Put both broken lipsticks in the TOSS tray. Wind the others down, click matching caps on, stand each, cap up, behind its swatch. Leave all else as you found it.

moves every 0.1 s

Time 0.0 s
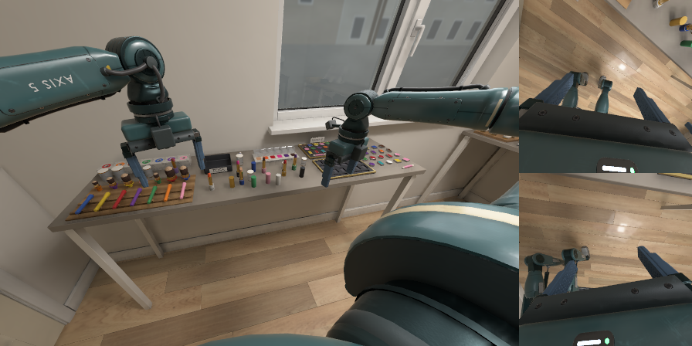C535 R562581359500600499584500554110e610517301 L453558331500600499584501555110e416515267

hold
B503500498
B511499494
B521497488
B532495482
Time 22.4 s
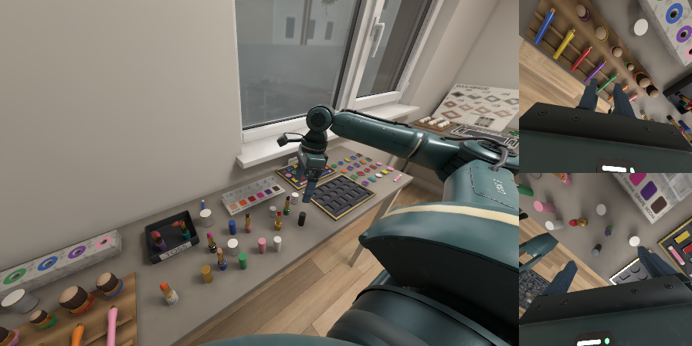C535 R533588354490599491497509600110e601544320 L389580262500600500544500590030e374533189

R483489502505482497500e485494514 Le500501500
R485490501505484497500e486492512 Le500502500
R488490502505486497500e488492510 Le501497500
R491491502504489497500e489492508
R493492501503492497500e492493506
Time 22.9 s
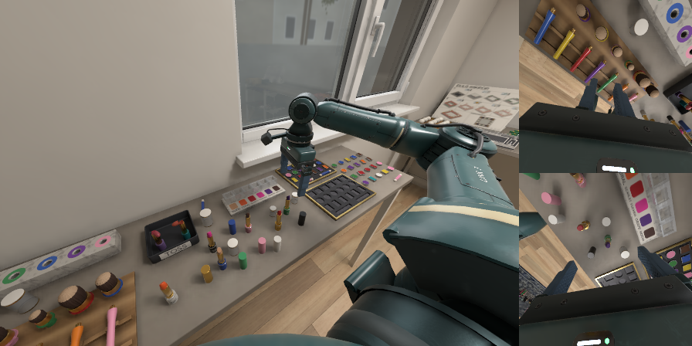C535 R526582355497600497471502596110e594539326 L389580262500600500544500590030e374531189

R495494501502494498500e494494504
R497497501501496499500
hold
hold
hold
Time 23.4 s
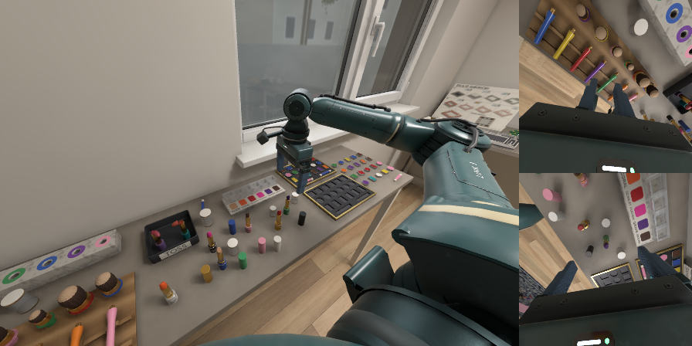C535 R524580355500600500463500593110e592537327 L389579262500600500544500590030e374532189

R500500500501500500460
R500500500501500500460
R500500500500500500460
R500500500499500500460
R500500500500500500460
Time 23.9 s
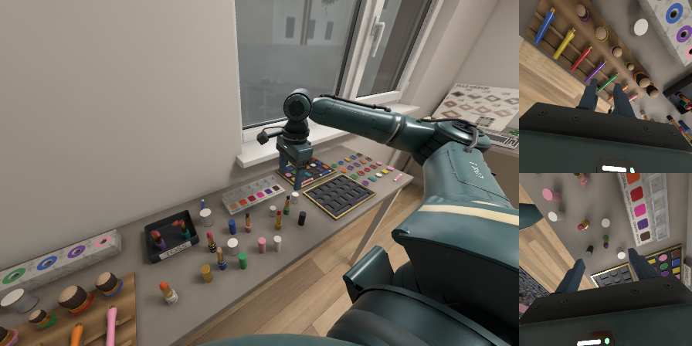C535 R524580355500600500463500593075e592537327 L389579262500600500544500590030e374532189

R500500500500500500460
R500500500500500500460
R500500500500500500467
hold
hold
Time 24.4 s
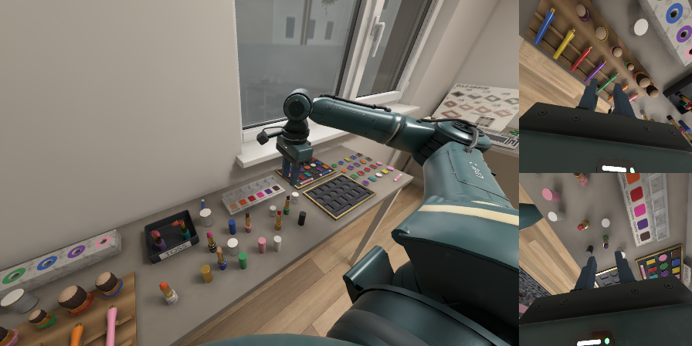C535 R524580355500600500463500593034e592538327 L389579262500600500544500590030e374532189

hold
hold
R500505500
R501520501
R502535501
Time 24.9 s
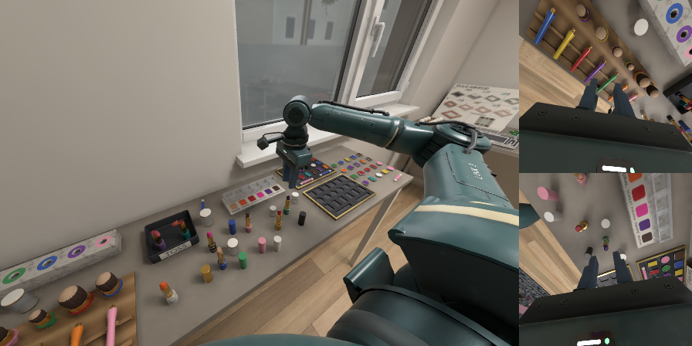C535 R524584356500600500463500593028e593538327 L389579262500600500544500590030e374532189

R503542502
R502543501
R501540500
R500532500
R500518500
